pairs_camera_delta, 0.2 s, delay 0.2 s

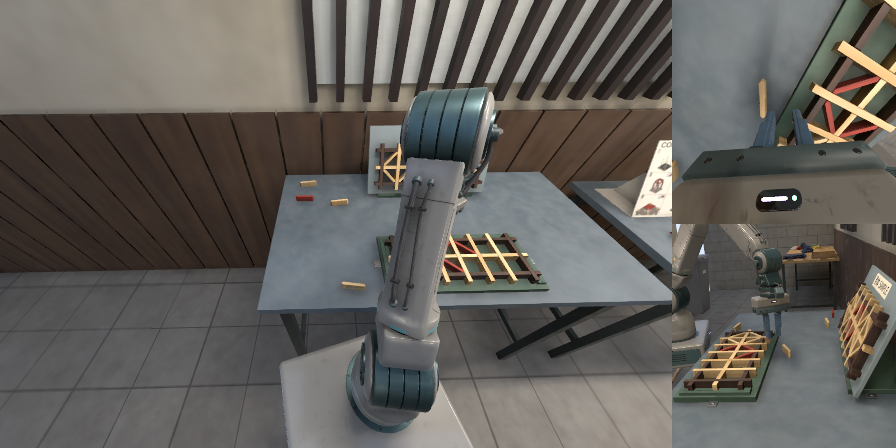R 324 -10 757, 0 69 72, 55 60 -58, 24. Base. Camera 622, 0 -69 -73

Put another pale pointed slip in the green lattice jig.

position x=-10 y=-18 z=+34 rotation rx=+0.4 ry=+4.8 rz=+5.2 | base forward=+0 left=+0 turn_left=+0.0
